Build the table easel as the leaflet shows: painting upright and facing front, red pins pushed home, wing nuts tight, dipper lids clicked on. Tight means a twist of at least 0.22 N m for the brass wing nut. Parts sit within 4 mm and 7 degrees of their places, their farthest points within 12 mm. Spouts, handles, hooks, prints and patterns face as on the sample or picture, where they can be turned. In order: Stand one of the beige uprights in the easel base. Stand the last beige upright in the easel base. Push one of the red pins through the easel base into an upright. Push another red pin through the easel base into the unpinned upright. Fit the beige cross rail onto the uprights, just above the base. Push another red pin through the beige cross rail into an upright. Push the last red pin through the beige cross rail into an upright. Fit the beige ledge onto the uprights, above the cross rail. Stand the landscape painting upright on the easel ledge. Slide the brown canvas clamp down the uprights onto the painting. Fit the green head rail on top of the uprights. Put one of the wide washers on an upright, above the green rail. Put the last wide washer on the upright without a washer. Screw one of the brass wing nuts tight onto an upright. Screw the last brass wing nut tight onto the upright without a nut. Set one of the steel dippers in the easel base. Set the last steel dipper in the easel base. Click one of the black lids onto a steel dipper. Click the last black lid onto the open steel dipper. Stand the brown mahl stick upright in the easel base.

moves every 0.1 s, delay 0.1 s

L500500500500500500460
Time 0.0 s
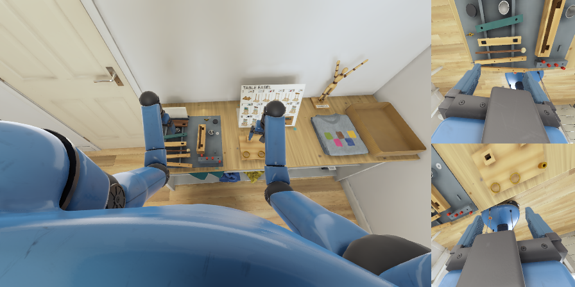C561 R561675352500600500598500479094e560640275 L434679369500600500598500479094e447642293

L500502499500499500460
L500505499500497499460
L500512497499493498460
L500518496499489497463
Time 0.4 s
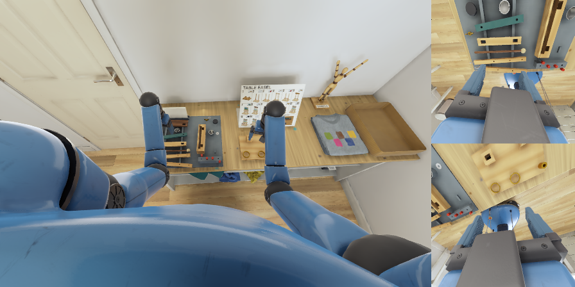C561 R561675352500600500598500479094e560640276 L434681369501600500598499482067e447642293

L500521494498486496500
L501521492497484496500
L501520491496483495500
L501518490496483495500
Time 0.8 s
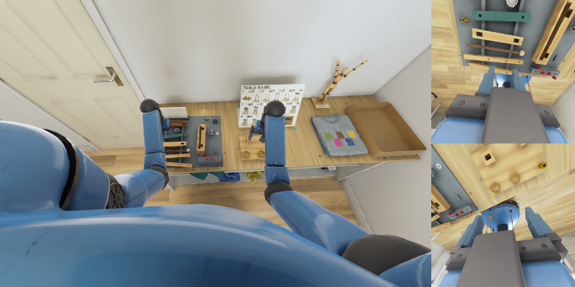C561 R561675352500600500598500479094e560640276 L434689366506600497600494501037e447643291

L501516489495483495500
L501514488494484495500
L501512488494484495500
L502511488494484495500
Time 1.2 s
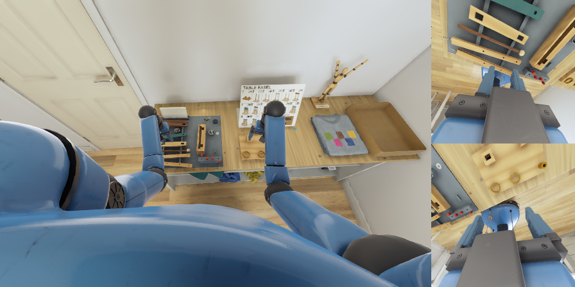C561 R561675352500600500598500479094e560640276 L435698361517598491594487531037e445644289

L502511488493484495500
L501511488493484494500
L501511488493484494500
L501511488493485495500
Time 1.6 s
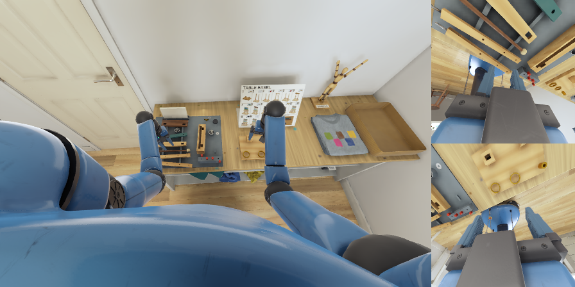C561 R561675352500600500598500479094e560640276 L435703356528595487582484554037e444644287

L501511488493485496500
L502512488493484495500
L502512488493484495500
L502511488493485495500
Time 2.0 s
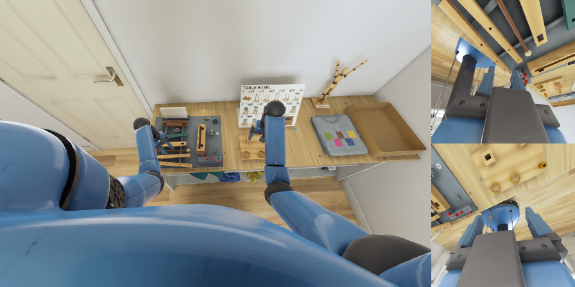C561 R561675352500600500598500479094e560640275 L436708350538591485565485574037e443645286

L502511489493484495500
L502511489493484495500
L501510489493484496500
L502509490494484496500
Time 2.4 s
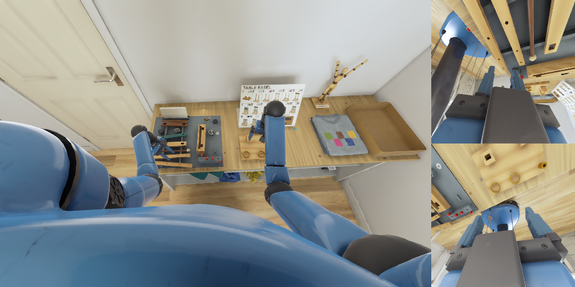C561 R561675352500600500598500479094e560640275 L437713345549586485544490589037e441645284

L502509491494484495500
L502509491494484495500
L502512493495485496500
L502518494495486496500
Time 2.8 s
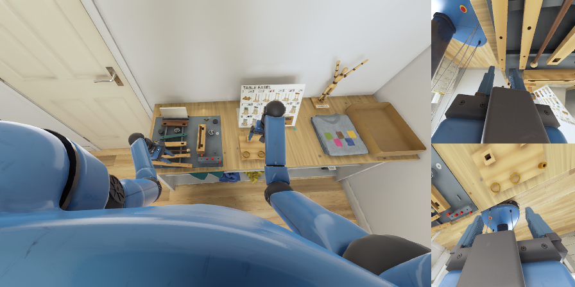C561 R561675352500600500598500479094e560640276 L438717342558581491521496598037e441646280

L501519495496490497500
L501516498498495499500
L500511499
hold
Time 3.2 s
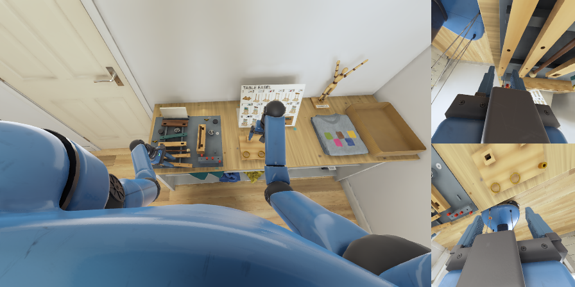C561 R561675352500600500598500479094e560640276 L438725340561579494508501600037e440646280

hold
hold
L500500500
L500504500
L500509500
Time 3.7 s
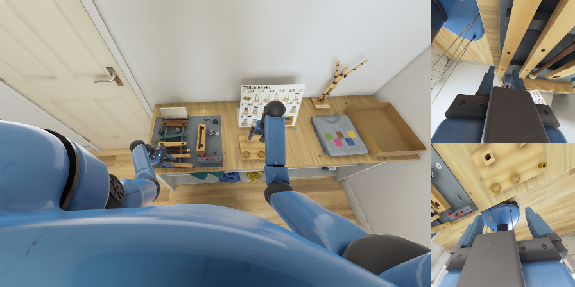C561 R561675352500600500598500479094e560640276 L438725340561579494508501600037e439646281

L500515500501500500500
L500518500
L500515500
L500510500
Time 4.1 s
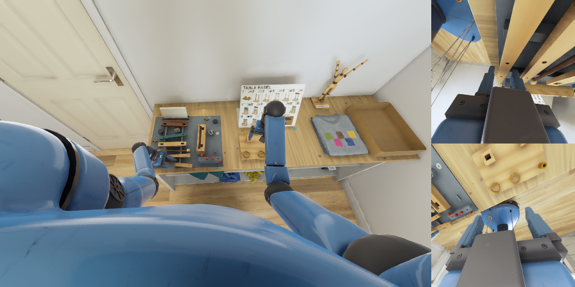C561 R561675352500600500598500479094e560640276 L438732340561579495508500600037e437645284

L500506500
hold
L500501499
L500500499500500500463
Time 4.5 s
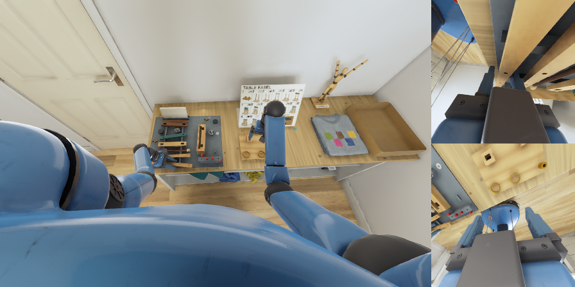C561 R561675352500600500598500479094e560640275 L438735340561579495508500600037e436644286

hold
hold
L500500500
hold
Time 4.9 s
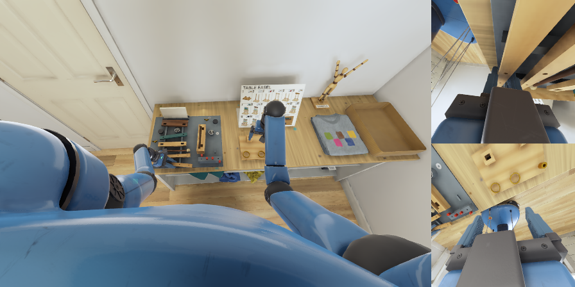C561 R561675352500600500598500479094e560640276 L438735340561579495508500600024e436644286

hold
R501500500 L500499500
R505501499502501500500 L500493500
R511503497504503499500 L501486500
R524505493507507498500 L503476502501501501500
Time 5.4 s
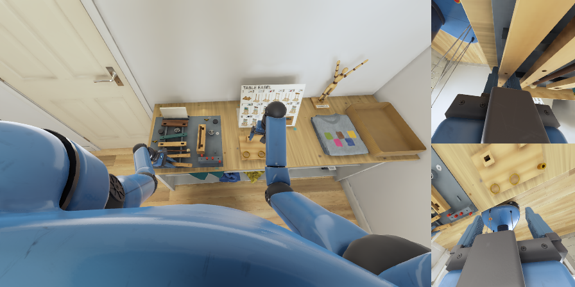C561 R563676351500600502597500478094e561640274 L438733340561579495508500600023e437644285

R536504490510510498500 L508468504502503502500
R545499484510512498500 L520469509505507505500
R549493479509513497500 L531474515507511508500
R549489476508513497500 L536480517509513509500
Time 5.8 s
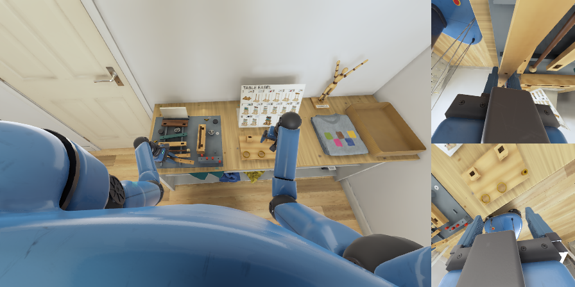C561 R579676346505599515593501463094e564645265 L444721343556583495516495599023e443647278

R548487475506513498500 L537484517510513509500
R547486475505513498500 L537485517510512509500
R546486475505514498500 L537485517510512509500
R546486474505514497500 L537484517510512509500
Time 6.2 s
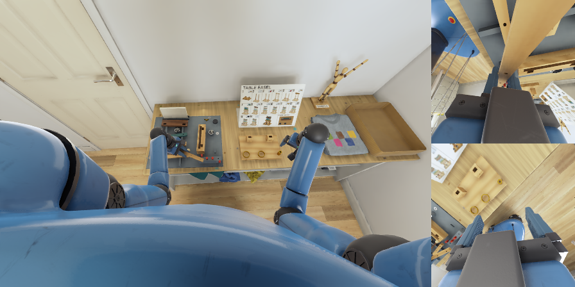C561 R600670335511597523584503445094e567647255 L461713351542591498536485592023e450648274

R547486474506513497500 L538483517510511510500
R545488476506513497500 L538483517511511510500
R541490479506512497500 L538483518511511509500
R529493485504508498500 L538483519511511509500
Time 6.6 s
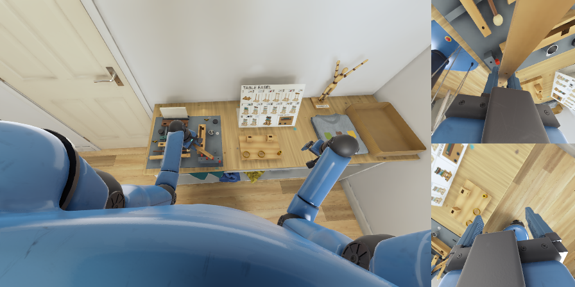C561 R618665326519594528572506431094e569648250 L475707358529596505552479583023e455649275

R517496491502505498500 L539482519511511510500
R508498496 L539481519512511510500
L539482518512510509500
R500500500501500500500 L539482517512510509500
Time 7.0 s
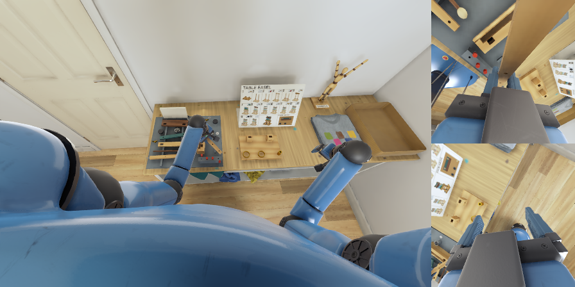C561 R627663321524592530566507425094e570648248 L492699366516597518569476568023e460647279

L540481516512510509500
R500500499500500500500 L541480515512510509500
L541480514512511509500
L540480513512511510500
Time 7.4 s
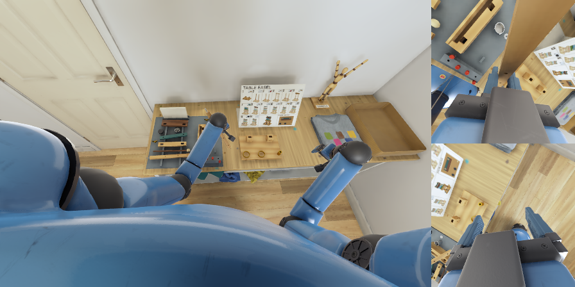C561 R627663321524592531566508425094e570649248 L510691373506594534582476552023e469645283

L540479513513510509500
L540479512513510509500
R500499500 L539479511513510509500
L540478511513510509500
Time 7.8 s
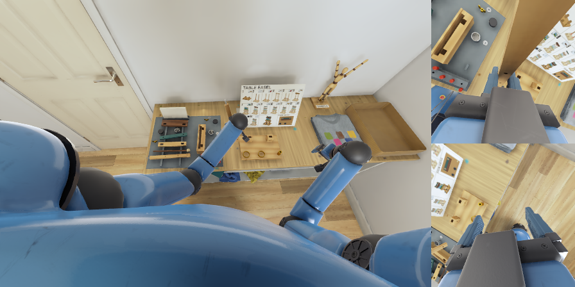C561 R627663321524592531566508426094e570649248 L528682379500586551592480534023e479641287

L540478510512509509500
L540478510512509509500
L539478511513510509500
L537480510512510509500
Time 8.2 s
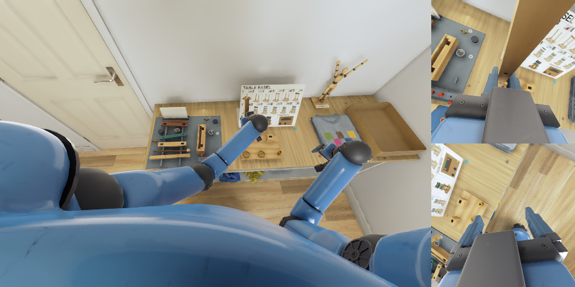C561 R627663321524592531566508426094e570648248 L548672385496573568598491515023e490636290

L532482508510508508500
L523486506508506505500
L514491504505504503500
L506496501
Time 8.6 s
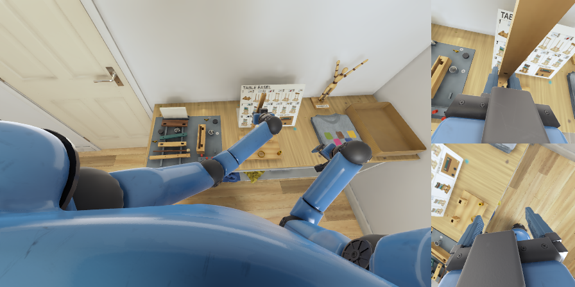C561 R627663321524592531566508426094e570648248 L560665388497562578600500504023e499630292

hold
L499500500
hold
R500500500
R500504500e500504500 L500504500e499505500
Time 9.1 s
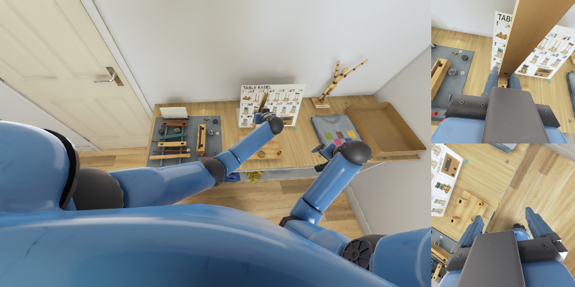C561 R627663321524592531566508426094e570648248 L561664388498561579600500503023e500629293

R499510500e500511500 L500510500e499511499
R499517500e500518500 L499517500e499518499
R500523500e499521499 L500523500e499521499
R500526500e499522498 L500526500e500522499
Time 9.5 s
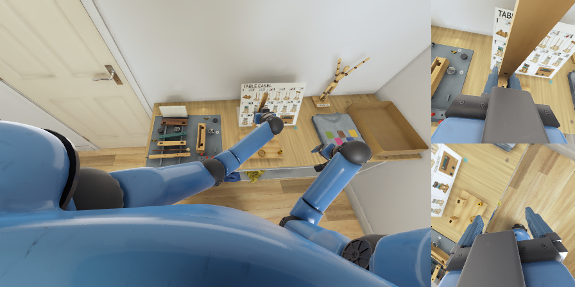C561 R627663321524592531566508426094e570650248 L561664388498561579600500503023e500630293

R500524500e499521499 L500524500e500521499
R500521499e500520500 L500520499e500521499
R500520499e500520500 L500520499e500521499
R500520499e500521500 L500520500e500521500
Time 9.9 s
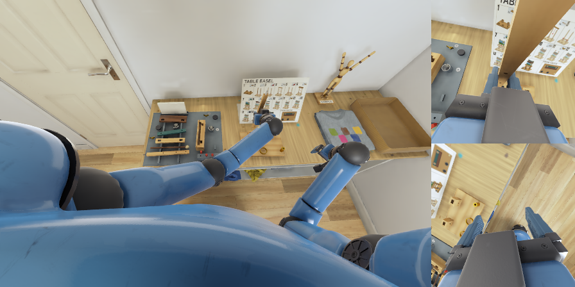C561 R627665321524592531566508426094e570649247 L561666388498562579600500503023e500629292

R500520500e500521500 L500519500e500521500
R499520500e500520500 L500519500e500521500
R499519500e500520501 L500519500e500521499
R500514500e502520502 L500515500e500521500
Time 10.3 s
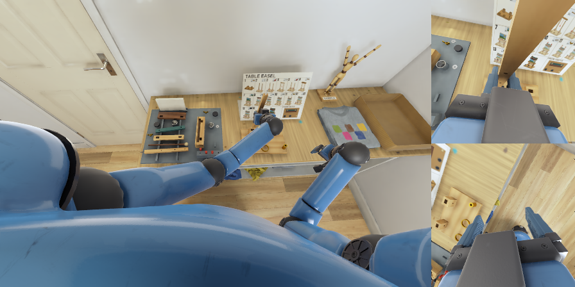C561 R627665321524592531566508426094e570649247 L561666388498562579600500503023e500629292

R500507500e502513503 L500508500e500515500
hold
hold
hold
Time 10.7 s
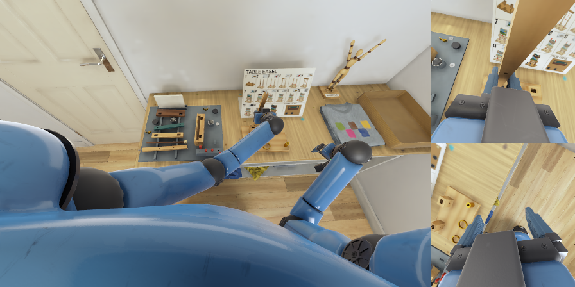C561 R627663321524592531566508426094e570648248 L561664388498561579600500503023e500629292

L499500499
hold
L500502500
L500505500
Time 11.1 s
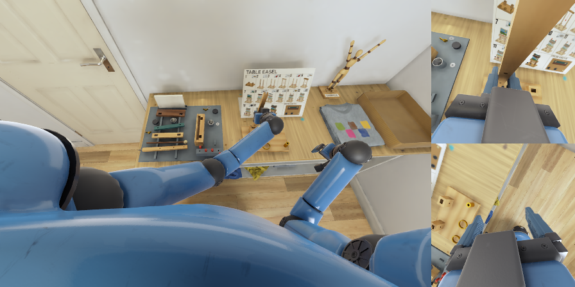C561 R627663321524592531566508426094e570648248 L561664388498562579600500503023e500629293

L499506500
L499507499
L499509499
L500511500
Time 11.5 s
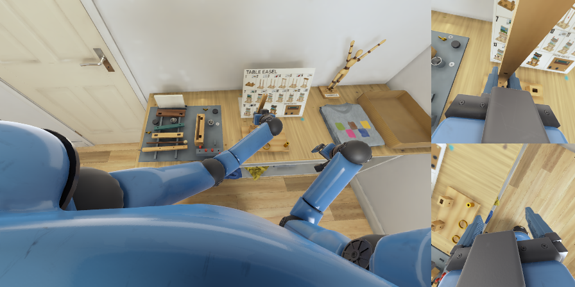C561 R627663321524592531566508426094e570648248 L561667388498562579600500503023e500629292

L500516500500500500500
L500519500
L499521500
L499522500
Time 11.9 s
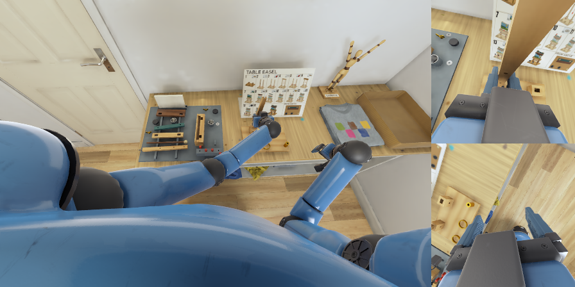C561 R627663321524592531566508426094e571649248 L561671389498561580600500503023e500629293

L499520500
L499517500
L499512500
L499510499
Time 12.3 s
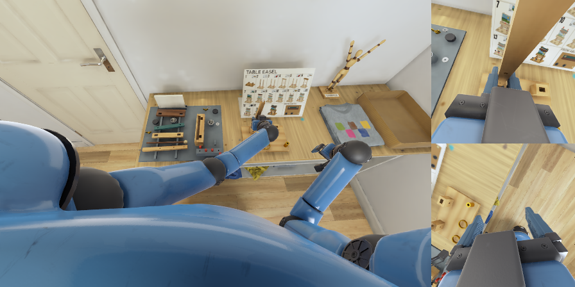C561 R627663321524592531566508426094e570648248 L561678389498560580600500503023e501628293

hold
hold
L499508500
L499505500
